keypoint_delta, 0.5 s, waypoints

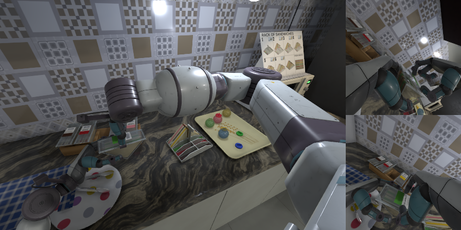R -202 386 394, -7 100 -4, -40 1 92, 26, tips 24 26 134, 26 89 136, 9 55 79. L -226 428 383, 92 -1 39, 39 0 -92, 82, tips 21 -7 153, 30 -109 155, 6 -110 154. Base. Head -34 35. Camera 596, 0 57 82, 100 0 0

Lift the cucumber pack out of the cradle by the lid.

R500499500494501513506501486t502522492i503479491m500500501 L505500502498500503501500495t500497500i500502500m500502500 B500500500
